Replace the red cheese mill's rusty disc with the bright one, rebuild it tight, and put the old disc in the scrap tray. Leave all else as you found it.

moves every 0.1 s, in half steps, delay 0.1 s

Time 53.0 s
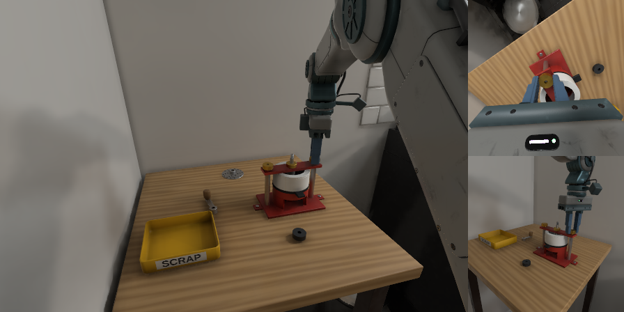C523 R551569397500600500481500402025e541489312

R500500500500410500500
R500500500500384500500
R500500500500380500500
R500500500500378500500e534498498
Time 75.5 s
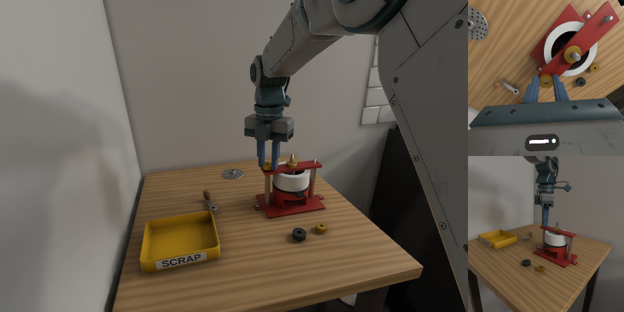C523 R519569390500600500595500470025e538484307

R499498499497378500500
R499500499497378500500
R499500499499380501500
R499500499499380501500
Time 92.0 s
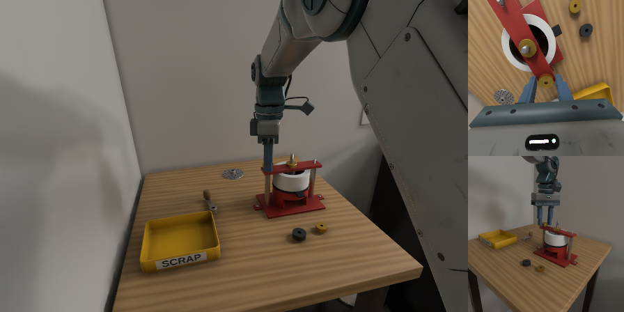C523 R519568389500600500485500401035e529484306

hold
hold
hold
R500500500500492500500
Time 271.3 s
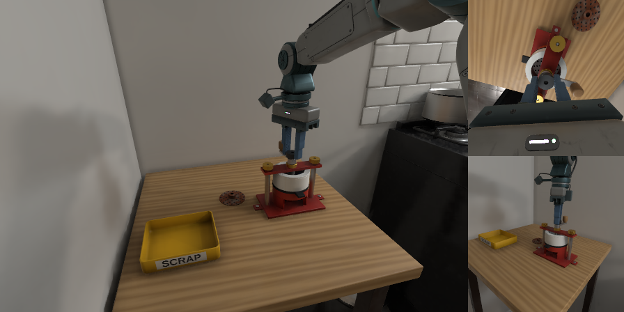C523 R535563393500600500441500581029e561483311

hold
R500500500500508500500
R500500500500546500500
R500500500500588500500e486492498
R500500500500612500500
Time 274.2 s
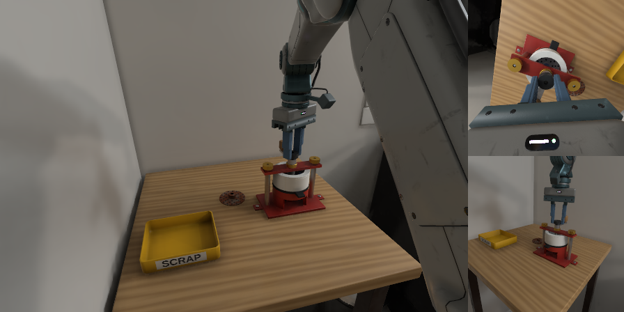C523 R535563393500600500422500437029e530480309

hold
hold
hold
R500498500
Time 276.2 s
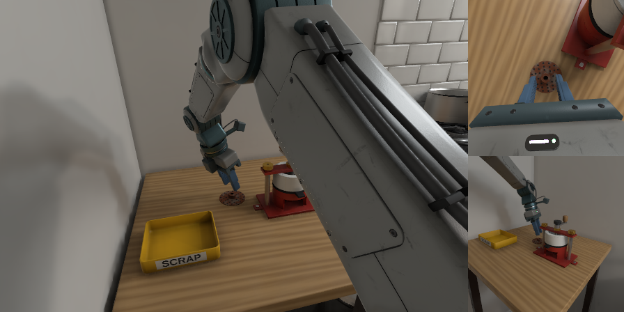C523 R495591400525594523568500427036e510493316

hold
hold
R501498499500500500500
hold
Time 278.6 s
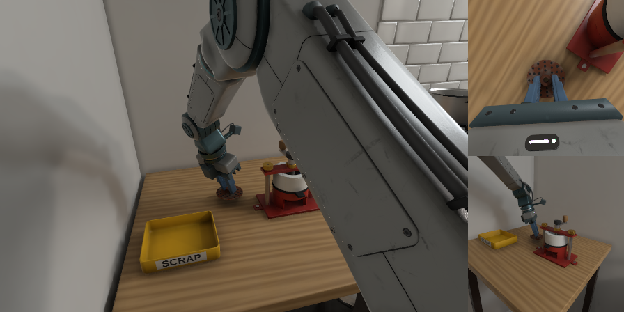C523 R490587393518594529584500446021e512485309

R444474413499424499500
R441482410499422501500
R442488409499422501500
R442492409497422500500
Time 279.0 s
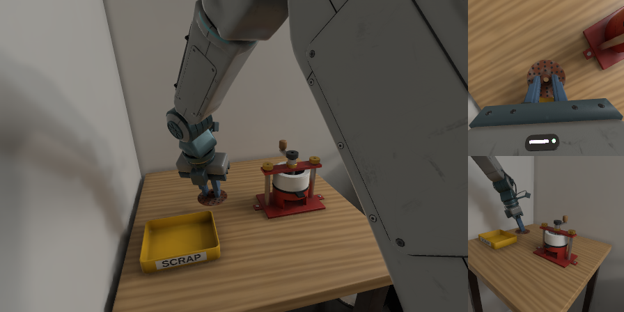C523 R479583377503594534600500492021e518474297

R442498409499422499500
R444502413500424500500
R456510432499436501500
R472514456499452501500
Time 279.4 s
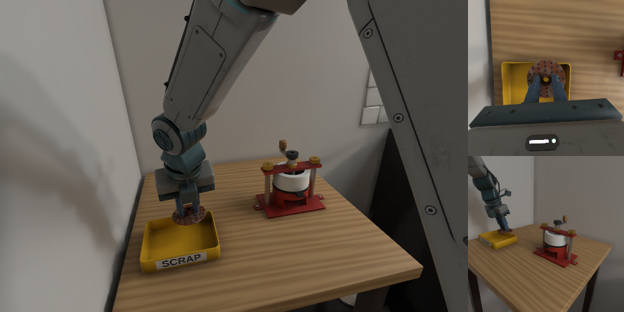C523 R467583358484594531587499549021e524470293

R488512481499474501500
hold
hold
hold
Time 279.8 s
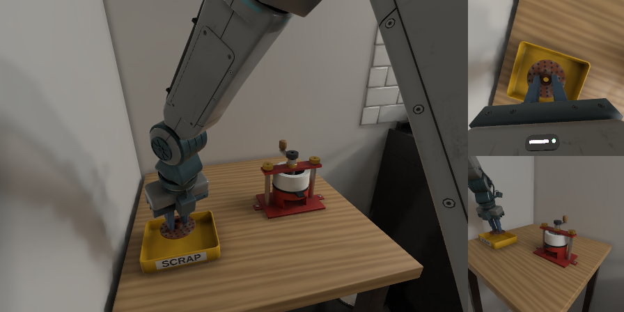C523 R466584355480594528581500558021e526470294

R503504497500500500500
R505512494501500501500
R505532494
R504548498
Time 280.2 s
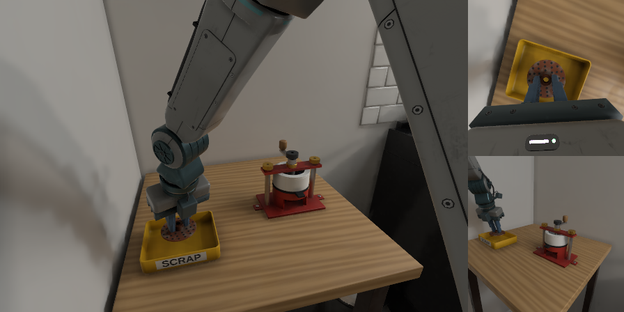C523 R467587354479594529581500558021e525471294

R500548500
R500536500
R501522499
R501514499
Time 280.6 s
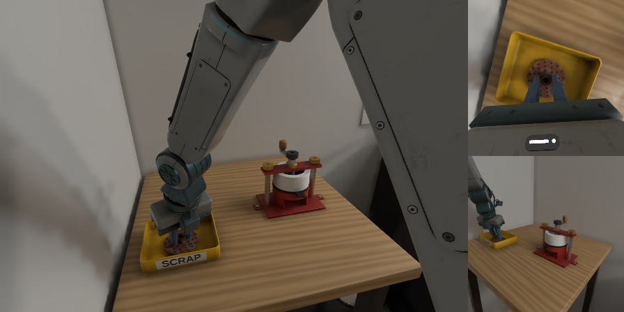C523 R467595354479594528581500558021e521474298

R500506500
hold
hold
R500506500500500500515
hold
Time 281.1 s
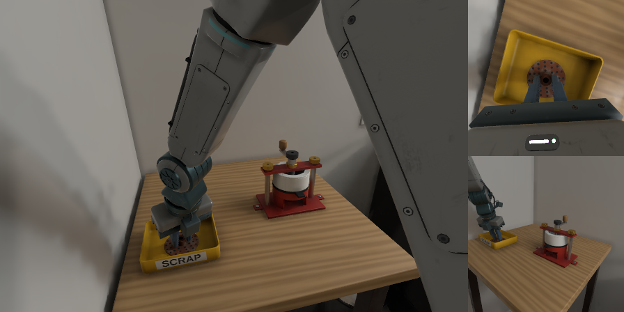C523 R467596354479593529581500558023e520474298

hold
hold
R500494500
R500484500
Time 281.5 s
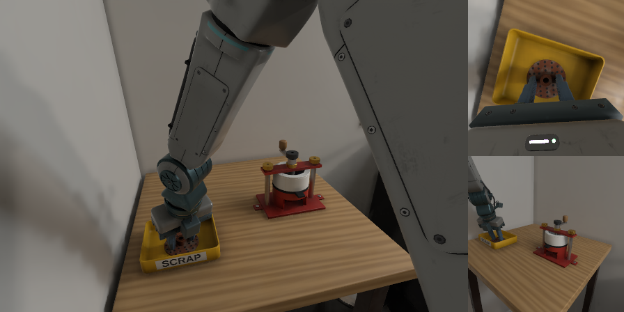C523 R467596354479594529581500558036e520474298

R500466500e525488490
R500448500
R507434495496500496540
R513424482487500491540
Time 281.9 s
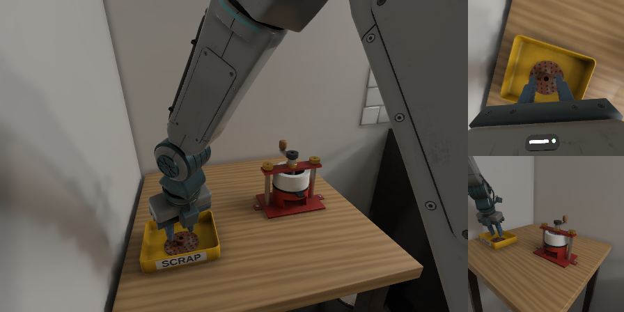C523 R467587354480594528581500558048e526471294

R522416469478500483532
R530410460467500476500
R529416459465500477500
R522436466469500481500
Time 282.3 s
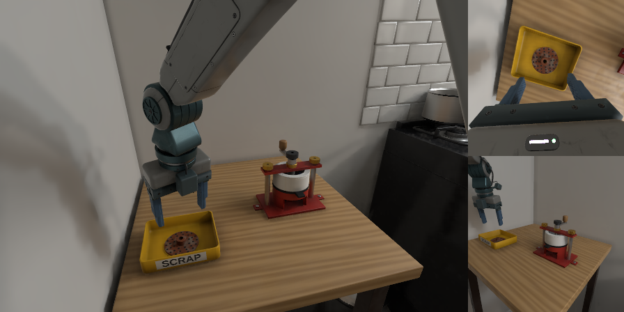C523 R473567346495600507581500558080e532467289

R514462478478500486500
hold
hold
R500500500
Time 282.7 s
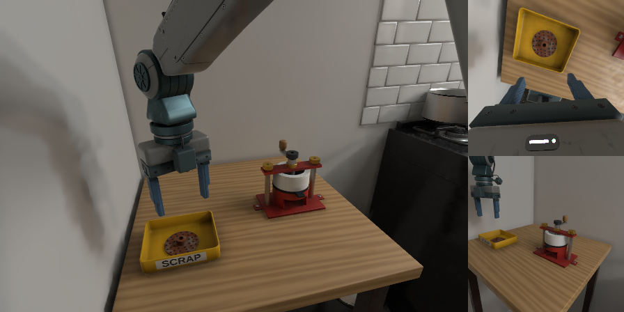C523 R474564344500600500581500558080e532467289

hold
hold
hold
hold
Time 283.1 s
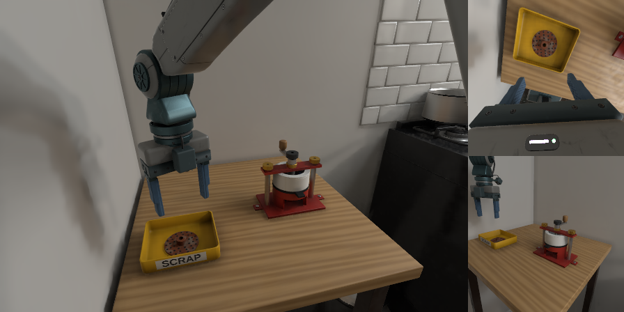C523 R474564344500600500581500558080e532467289

hold
hold
hold
hold
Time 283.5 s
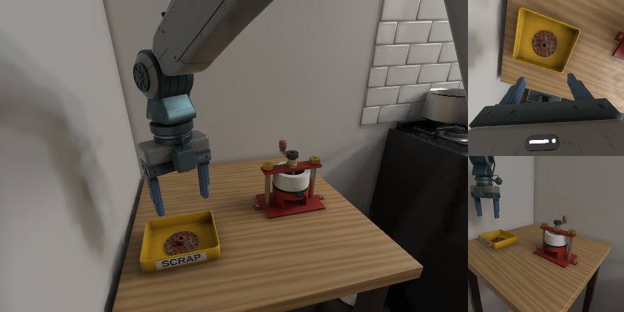C523 R474564344500600500581500558080e532467289

done
